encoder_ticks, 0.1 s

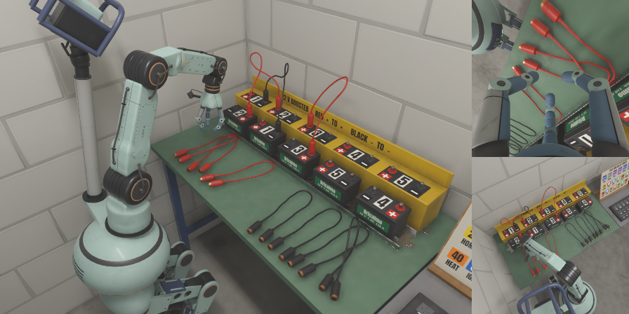R joints -18 8 96 0 78 15, 374 131 156, -23 -2 -97, 97 6 -23, 43, tips 0 -30 147, 26 15 146, -25 14 147. Torso joints 126. Base. Camera -265 -962 949, 46 65 -61, 79 -61 -5
1841,2134,3143,2044,2935,2214,43,0,-30,147,26,15,146,-25,14,147,126,0,0,2048

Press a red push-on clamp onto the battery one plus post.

1822,2192,3166,2090,2969,2243,43,0,-30,147,26,15,146,-26,14,147,126,0,0,2048
